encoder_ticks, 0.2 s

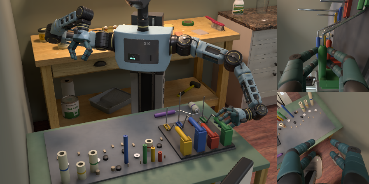R joints 122 76 -74 133 -80 103 -29, 382 -262 341, 53 -3 -85, -5 -100 0, 37, tips 19 -27 131, 19 27 131, -19 27 131, -19 -27 131. L joints 61 78 -101 58 20 86 54, 468 436 98, 49 -87 -1, -2 0 -100, 17, tips 18 16 130, 19 -17 130, -19 -17 130, -19 15 130. Torso joints 653. Base. Camera 1843 327 950, -87 -17 -46, -19 98 -1
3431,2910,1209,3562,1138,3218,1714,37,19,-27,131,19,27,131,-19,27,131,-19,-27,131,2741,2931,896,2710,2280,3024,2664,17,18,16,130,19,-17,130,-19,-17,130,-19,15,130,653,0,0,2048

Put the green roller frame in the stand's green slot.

3431,2910,1209,3562,1138,3218,1714,37,19,-26,131,19,27,131,-19,27,131,-19,-27,131,2741,2931,896,2708,2280,3026,2664,2,18,13,129,19,-12,128,-19,-12,128,-19,10,128,653,0,0,2048
